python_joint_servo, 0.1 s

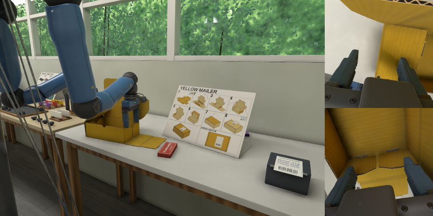R joints -12 5 104 -1 -109 -88, 451 -140 88, 1 -1 -100, 99 16 1, 86. L joints -25 -6 124 -8 -105 32, 407 99 135, 26 4 -96, 17 -99 1, 72. Torso joints 736. Base. Camera -317 -830 405, 82 53 -23, 55 -84 1
right.servo_j([-0.207, 0.081, 1.823, -0.010, -1.897, -1.530])
right.gripper.move(0.086)
left.servo_j([-0.433, -0.105, 2.158, -0.147, -1.825, 0.550])
left.gripper.move(0.072)
torso.move(0.736)
base.move(0.000, 0.000, 0.000)

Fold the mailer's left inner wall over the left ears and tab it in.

right.servo_j([-0.205, 0.079, 1.796, 0.002, -1.878, -1.533])
left.servo_j([-0.441, -0.085, 2.095, -0.087, -1.781, 0.582])
torso.move(0.735)
